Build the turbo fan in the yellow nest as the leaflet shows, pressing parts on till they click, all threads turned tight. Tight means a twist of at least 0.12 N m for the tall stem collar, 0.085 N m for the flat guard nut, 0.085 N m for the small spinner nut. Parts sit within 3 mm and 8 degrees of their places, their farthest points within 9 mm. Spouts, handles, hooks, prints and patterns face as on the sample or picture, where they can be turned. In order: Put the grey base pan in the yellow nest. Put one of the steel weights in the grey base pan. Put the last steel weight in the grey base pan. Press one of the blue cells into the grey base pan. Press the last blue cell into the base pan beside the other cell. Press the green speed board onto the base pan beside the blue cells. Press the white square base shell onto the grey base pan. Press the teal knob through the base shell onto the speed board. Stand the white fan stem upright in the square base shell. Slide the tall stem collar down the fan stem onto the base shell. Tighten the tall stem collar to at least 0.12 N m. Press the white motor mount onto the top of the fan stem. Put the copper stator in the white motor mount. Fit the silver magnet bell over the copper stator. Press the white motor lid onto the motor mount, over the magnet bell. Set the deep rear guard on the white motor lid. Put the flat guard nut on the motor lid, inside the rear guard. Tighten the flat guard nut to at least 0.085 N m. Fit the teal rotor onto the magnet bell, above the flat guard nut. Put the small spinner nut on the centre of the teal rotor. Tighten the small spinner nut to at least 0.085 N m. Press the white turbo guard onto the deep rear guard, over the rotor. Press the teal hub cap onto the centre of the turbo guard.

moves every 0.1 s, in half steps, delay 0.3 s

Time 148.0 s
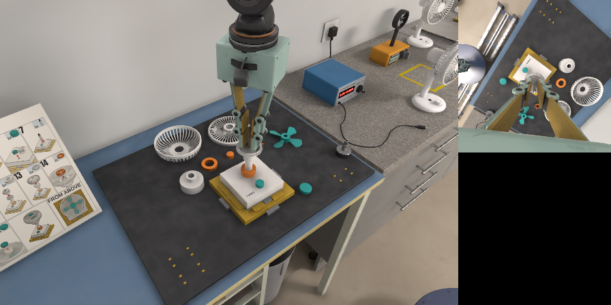C544 R510625392500600500410500544017e606481356

R503434515500510500525
R507456533500522500500
R511486550498534499500
R514526565498540499500
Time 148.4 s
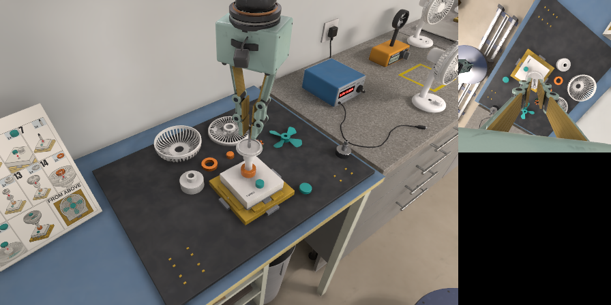C544 R510616392499600500411499545017e610478355

R515554571498544499500
R515580568500544500500
R514588562503542500500
R515594561503540500500
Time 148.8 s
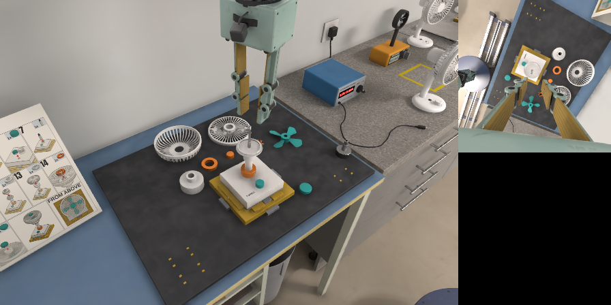C544 R512610402499600500423500563042e612478359

R514594560503538500500
R514594560502538501500
R512592558502538501500
R512586556503536500500
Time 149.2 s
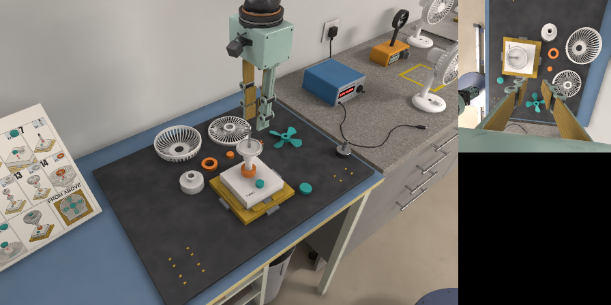C544 R515625414500600499443501582042e607485369

R512576548503532500500
R508554535504524501500
R506534525503516503500
R502516510
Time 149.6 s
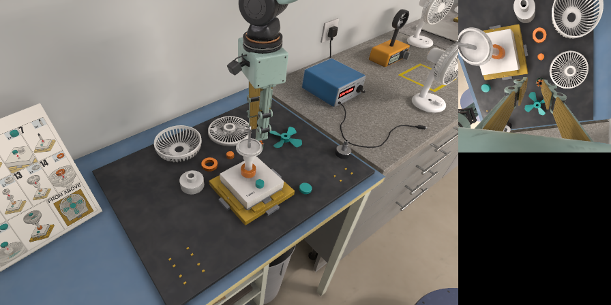C544 R518646427501600498470502595042e601494379

hold
hold
hold
hold
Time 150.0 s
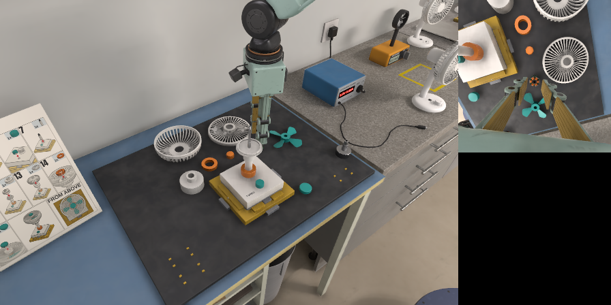C544 R519654433500600499483501599042e599499384

hold
hold
R500518500500492500500
R501536498500484500500
R501540498500486500500
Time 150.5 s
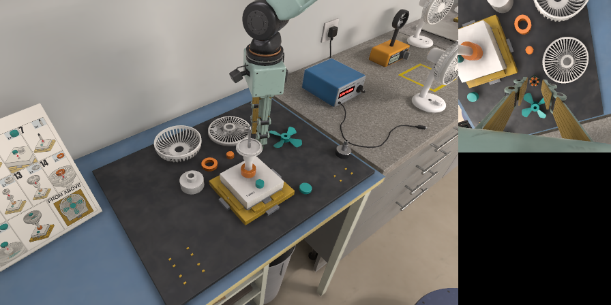C544 R520655433500600500483500598042e600498384

R500524497
R498510499
hold
hold
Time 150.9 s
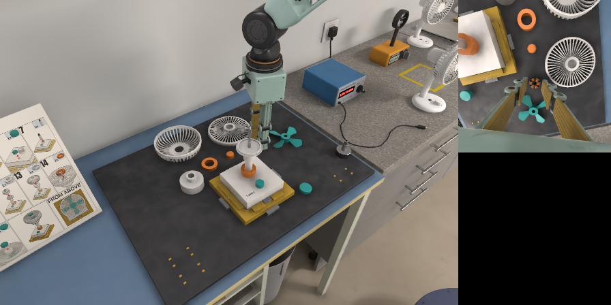C544 R520660433500600500475500597042e598501385

R500500500500500500488
hold
hold
hold
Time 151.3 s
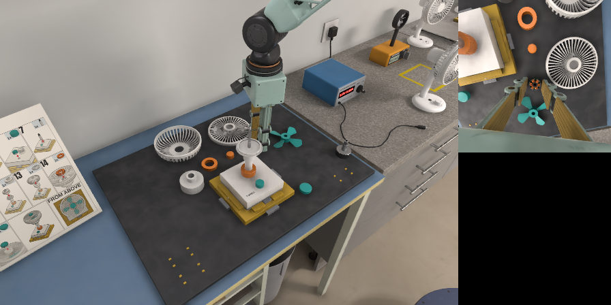C544 R520662432500600500475500597042e597502385

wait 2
R500492500
R500480497
R498460490
R495442481500502500500
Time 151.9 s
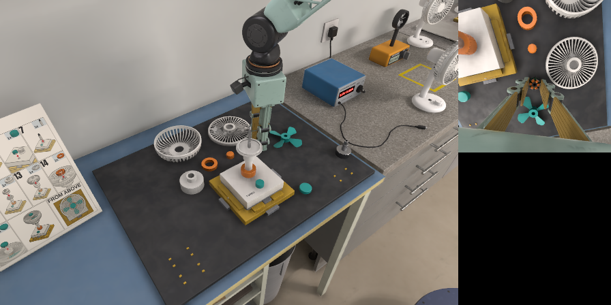C544 R520662432500600500475500597033e597502385

R492424468501504498500
R491414457500506497500
R488408452498506499500
R489406450498506499500
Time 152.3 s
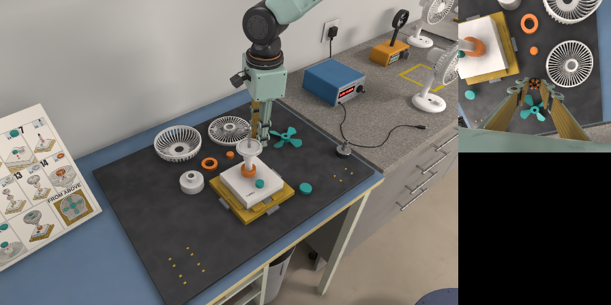C544 R519655431499600500475500597033e600498382

R487406449498506499500
R487408449498506499500
R487408449498506499500
R487408449498506499500
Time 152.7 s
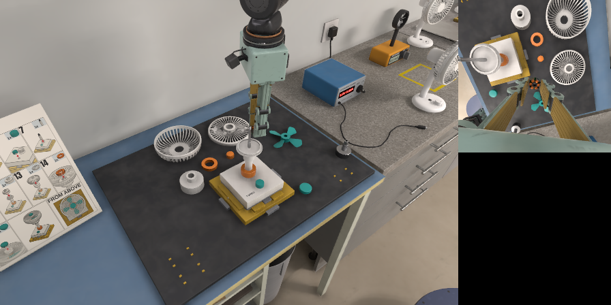C544 R517636421499600501479499598033e605488373

R487416443497506500500
R486430438497506497500
R484452433498508499500
R481476434498508499500
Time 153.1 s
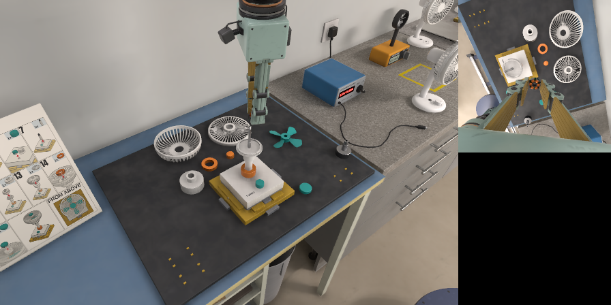C544 R515619412499600501483499599033e610480364

R487500446497506500500
R492508465497504500500
R495506483
hold
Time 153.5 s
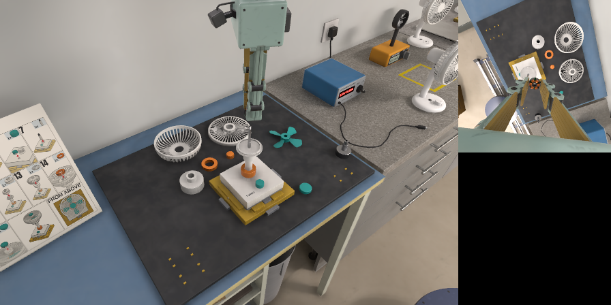C544 R511606397500600501489499599033e612476356

R500500500
hold
hold
hold
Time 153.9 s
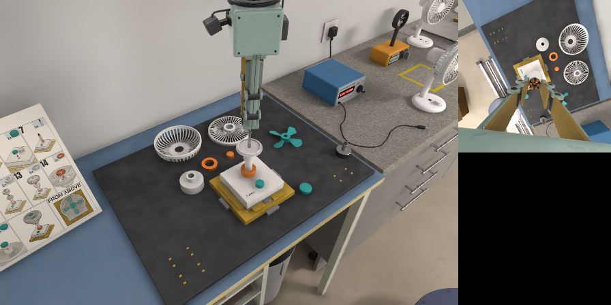C544 R510607392500600500491500600033e612476354

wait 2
R500520500
R500540500
R500554500
R501550498
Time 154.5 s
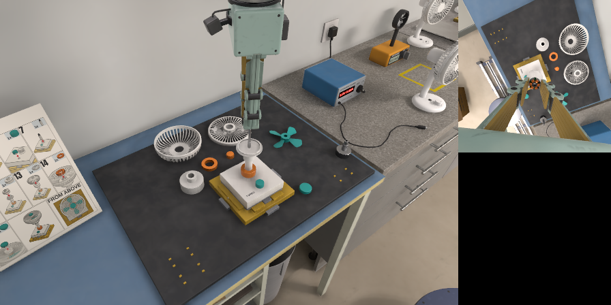C544 R510607392500600500491500600033e612476354

R500542500
R500532500
R502522501
R500518500
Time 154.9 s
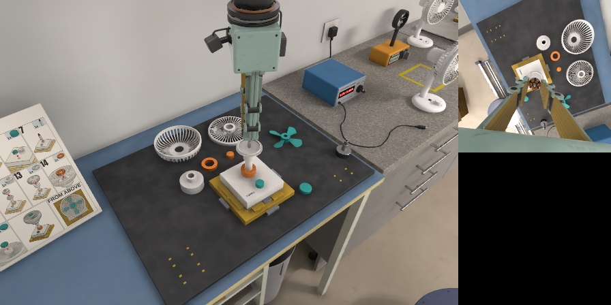C544 R510616392500600500491500600033e609479355

hold
hold
hold
hold
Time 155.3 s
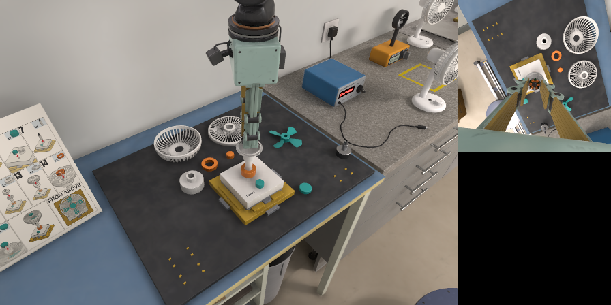C544 R510622392500600500491500600033e607480356

R500510500
R500518500
R500518500
R500510500
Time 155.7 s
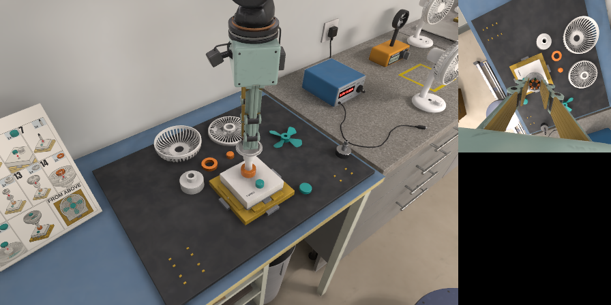C544 R510622392500600500491500600033e607480356

R500504500
hold
hold
R500502500500500500510
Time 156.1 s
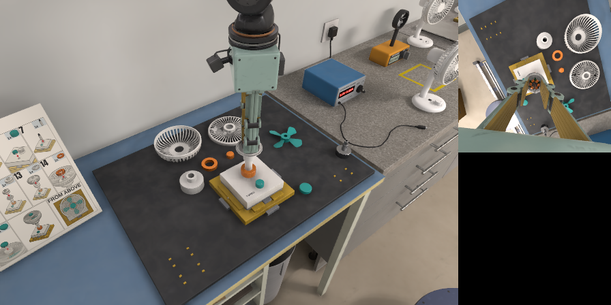C544 R510625392500600500491500600033e606481356

R500502500500500500509
hold
hold
hold
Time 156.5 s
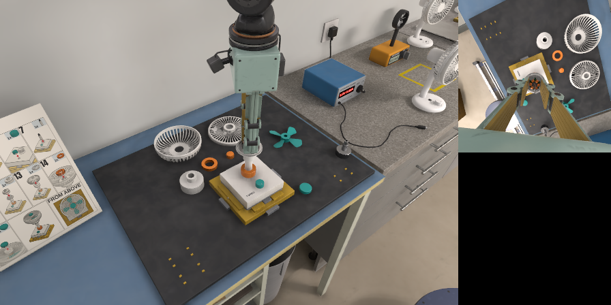C544 R510625392500600500491500600034e606481356

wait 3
R498492499
R500484500
R510472503
R524466512500500500516
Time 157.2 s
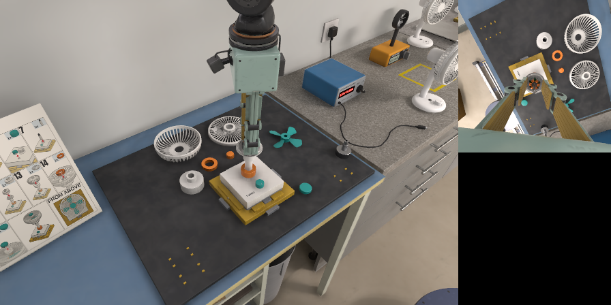C544 R510625392500600500491500600043e606481356

R548474520
R567490531
R585514538
R594530542
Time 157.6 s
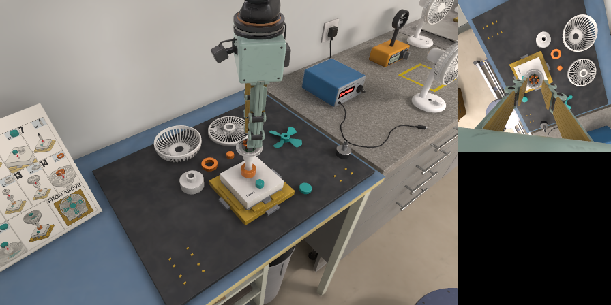C544 R512620393500600500491500600043e609479356

R596540543
R596544543
R594544542
R597546542
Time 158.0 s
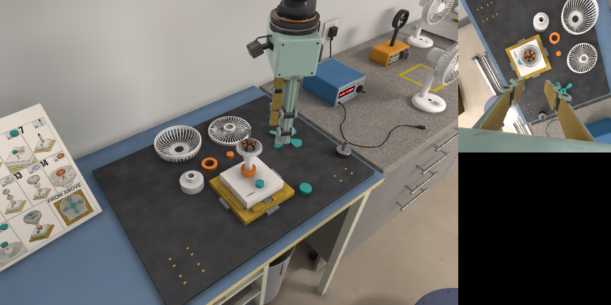C544 R531623401499600500491500600059e619473359

R596546541
R597546542
R594544542
R594544542
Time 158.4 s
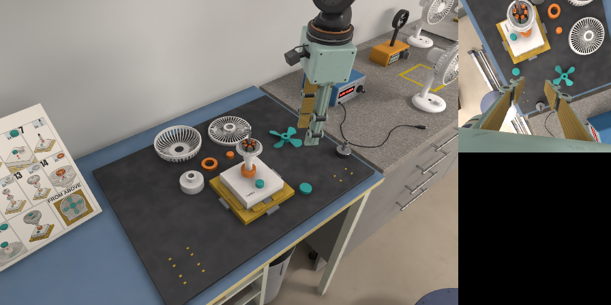C544 R551633410498600499491501600059e627470364

R587542539
R576538536
R557526525
R536518516
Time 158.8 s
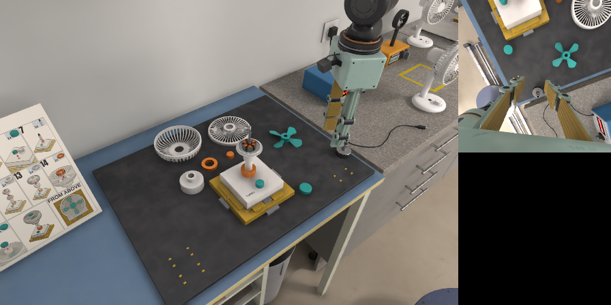C544 R568641417498600499491501600059e633469371

R517508508
hold
hold
hold
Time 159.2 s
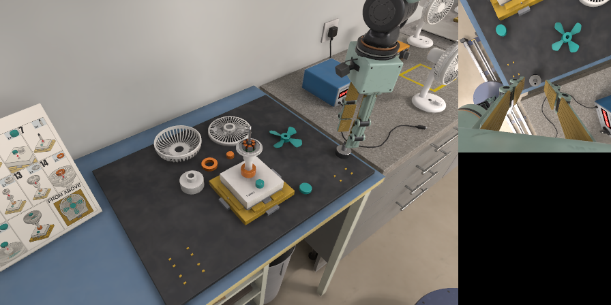C544 R582647423499600499491501600059e637469376

hold
hold
hold
R500518500
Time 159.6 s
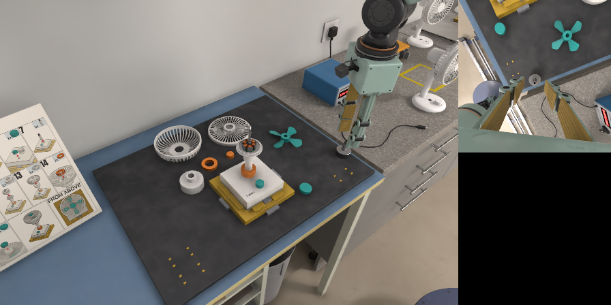C544 R582647423499600500491500600059e637469376

R500534500
R500544500
R500540500
R500540500
R500538500
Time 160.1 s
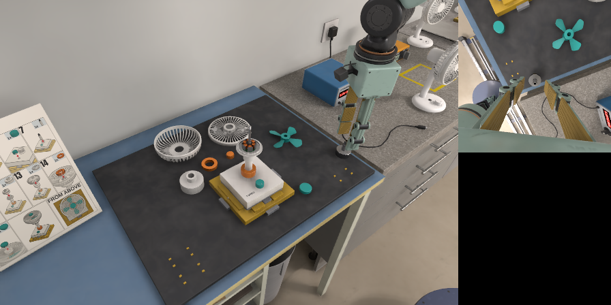C544 R582651423500600500491500600059e635471378

R501530498
R500520500
R500510500
hold
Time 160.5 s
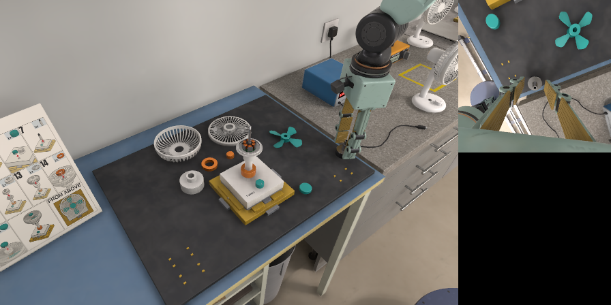C544 R582658423500600500491500600059e630475382

hold
R500500500500500500477
R500500500
hold
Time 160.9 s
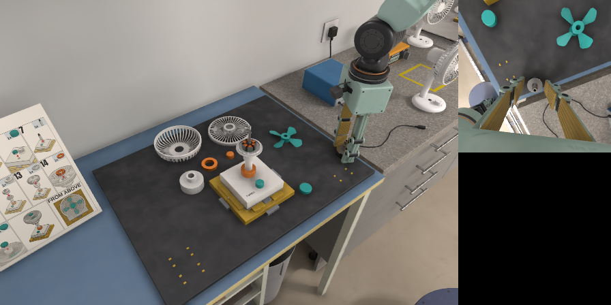C544 R582662423500600500491500600059e628477383

hold
hold
hold
hold
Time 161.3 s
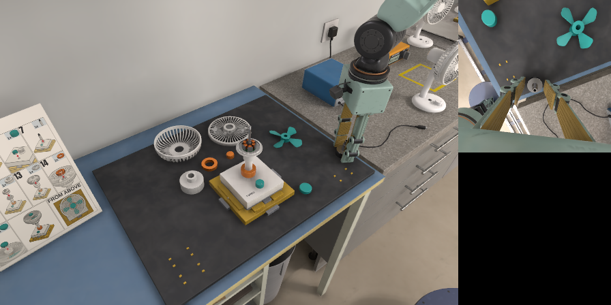C544 R582662423500600500491500600050e628477383

hold
R500492500
R497482497
R483466492500496500500
R467454487500494500500
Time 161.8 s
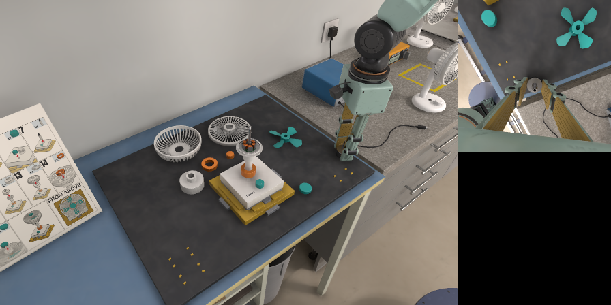C544 R582662423500600500491500600041e628477383

R449442477501490498500
R434436473500488500500
R425434466498486499500
R422432466497484500500
